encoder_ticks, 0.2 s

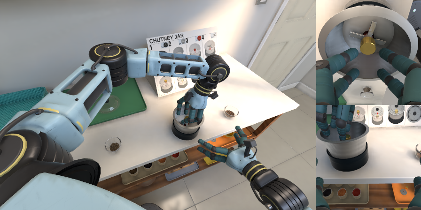R joints 16 48 -49 125 -150 23 -77, 454 -12 82, 58 75 -31, 79 -61 0, 112, tips 19 -79 123, 19 80 122, -19 80 122, -19 -80 122. L joints 91 26 -96 83 -83 101 -72, 467 132 96, -23 19 -95, -63 -78 0, 30, tips 19 23 131, 19 -23 131, -19 -23 131, -19 22 131. Torso joints 687. Base. Head 32 48. Camera 120 41 546, 56 36 -74, 54 -84 0
2232,2589,1489,3470,344,2314,1169,112,19,-79,123,19,80,122,-19,80,122,-19,-80,122,3084,2342,950,2997,1104,3194,1234,30,19,23,131,19,-23,131,-19,-23,131,-19,22,131,687,0,0,2048,2417,2594

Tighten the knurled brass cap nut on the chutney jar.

2150,2426,1490,3397,313,2316,1032,112,19,-79,123,19,80,122,-19,80,122,-19,-80,122,3073,2389,969,2992,1190,3137,1632,30,19,23,131,19,-23,131,-19,-23,131,-19,22,131,687,0,0,2048,2415,2593
